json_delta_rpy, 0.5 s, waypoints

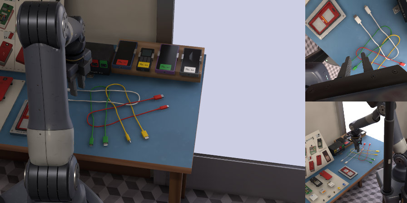R 355 279 132, -1 -1 -100, 97 26 -1, 30. Base. Camera -308 -680 1193, 52 50 -70, 70 -71 1

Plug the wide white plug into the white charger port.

{"arm": {"position": {"x": 5.2, "y": 103.6, "z": -86.3}, "rotation": {"roll": 0.4, "pitch": -0.2, "yaw": 24.0}}}
